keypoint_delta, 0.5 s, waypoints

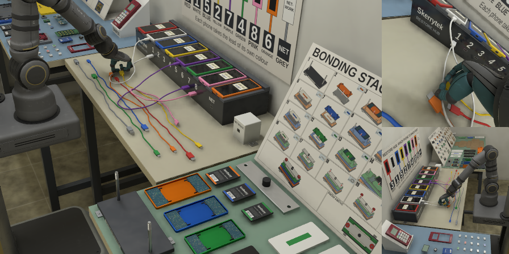R -253 799 1638, -13 98 17, 92 6 39, 2, tips 18 29 88, 15 51 88, 6 36 58. Base. Camera 802, 1 54 84, 100 -2 0

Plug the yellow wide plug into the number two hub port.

R501476498507501503499500500t497502501i500499502m500501496 B500500500
